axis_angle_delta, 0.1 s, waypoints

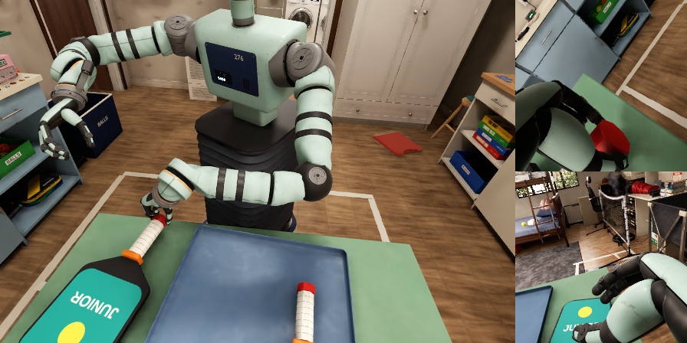R 584 -23 285, 4 82 -57, 100 -5 0, 36, tips 13 15 105, 18 63 106, 4 63 106. L 495 55 47, -1 1 -100, -30 95 1, 21, tips 12 -16 104, 12 -61 105, 5 -37 53. Base. Camera 756 525 599, -66 -43 -62, -57 82 5

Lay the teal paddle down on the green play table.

right position: 0.0 0.0 0.0; gripper: 3.6; thumb: 0.0 0.0 0.0; index: 0.0 0.0 0.0; middle: 0.0 0.0 0.0
left position: 1.6 0.5 -2.0; rotation: 0.17 -0.98 -0.08 0.5; gripper: 0.5; thumb: 0.3 -2.1 -0.5; index: 0.3 1.8 -0.4; middle: 0.0 0.0 0.1
